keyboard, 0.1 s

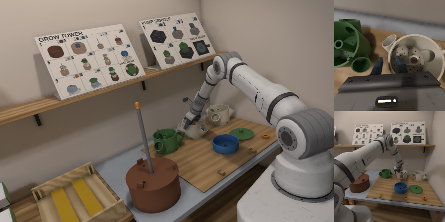R 31 605 1270, -43 85 32, 60 0 80, 36. Camera 698, -6 36 93, 99 16 0

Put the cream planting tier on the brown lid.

-
